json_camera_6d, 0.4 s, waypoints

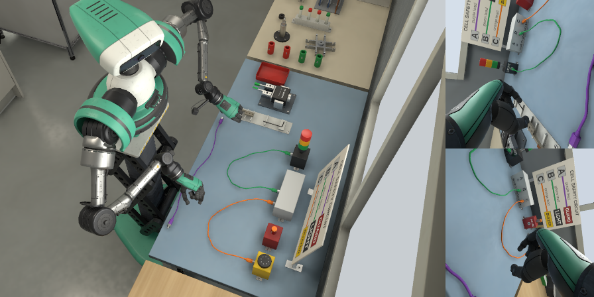R -114 207 1766, 2 90 43, 100 -2 1, 19, tips 14 23 124, 15 71 125, 6 44 74, -10 40 66, -21 39 60. L 56 -140 2012, 36 20 91, -71 -58 40, 19, tips 15 -23 124, 15 -71 125, 7 -43 74, -10 -40 66, -21 -39 60. Base. Camera 1681, 2 -57 -82
{"right": {"position": [-0.114, 0.207, 1.766], "rotation": [-0.016, -0.428, 0.903, 1.000, -0.021, 0.008], "gripper": 0.019, "thumb": [0.014, 0.023, 0.124], "index": [0.015, 0.071, 0.125], "middle": [0.006, 0.044, 0.074], "ring": [-0.010, 0.040, 0.066], "little": [-0.021, 0.039, 0.060]}, "left": {"position": [0.056, -0.140, 2.012], "rotation": [-0.612, 0.789, 0.065, -0.707, -0.581, 0.403], "gripper": 0.019, "thumb": [0.015, -0.023, 0.124], "index": [0.015, -0.071, 0.125], "middle": [0.007, -0.043, 0.074], "ring": [-0.010, -0.040, 0.066], "little": [-0.021, -0.039, 0.060]}, "base": [0.000, 0.000, 0.000]}

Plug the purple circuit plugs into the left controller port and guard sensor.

{"right": {"position": [-0.211, 0.250, 1.774], "rotation": [0.297, -0.377, 0.877, 0.937, 0.292, -0.192], "gripper": 0.019, "thumb": [0.015, 0.024, 0.124], "index": [0.015, 0.071, 0.125], "middle": [0.006, 0.044, 0.074], "ring": [-0.010, 0.040, 0.066], "little": [-0.021, 0.039, 0.060]}, "left": {"position": [-0.010, -0.159, 2.062], "rotation": [-0.324, 0.946, -0.028, -0.927, -0.312, 0.208], "gripper": 0.019, "thumb": [0.015, -0.023, 0.124], "index": [0.014, -0.071, 0.125], "middle": [0.006, -0.043, 0.073], "ring": [-0.010, -0.040, 0.066], "little": [-0.021, -0.039, 0.060]}, "base": [0.000, 0.000, 0.000]}
